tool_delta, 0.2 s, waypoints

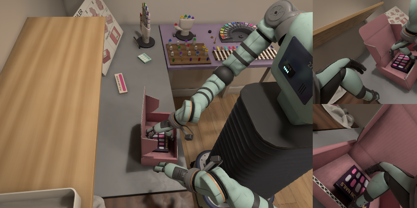R 56 804 472, 0 100 0, -100 0 3, 81, tips 13 -11 103, 18 90 104, 3 89 106. L 78 700 285, -9 95 30, 94 18 -28, 62, tips 13 -2 105, 17 -77 106, 4 -76 105. Base. Camera 837, 4 77 63, 100 -5 0

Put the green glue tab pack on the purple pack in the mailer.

R499492457499500500500t500500500i500500500m500500500 L500500500500500500501t500499500i500500500m500501500
